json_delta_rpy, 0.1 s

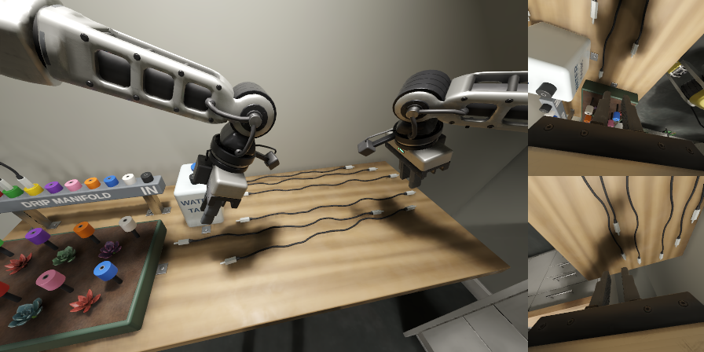R 446 -339 161, 9 -44 -89, 99 13 4, 20. L 348 109 160, -12 43 -89, -96 -27 0, 20. Base. Head 0 40. Camera 125 0 438, 77 0 -64, 0 -100 0

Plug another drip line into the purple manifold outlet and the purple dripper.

{"right": {"position": {"x": 6.5, "y": -16.4, "z": -13.3}, "rotation": {"roll": -2.5, "pitch": 0.0, "yaw": 1.9}}, "left": {"position": {"x": -3.2, "y": -5.8, "z": -13.2}, "rotation": {"roll": 2.1, "pitch": 0.6, "yaw": 0.2}}}
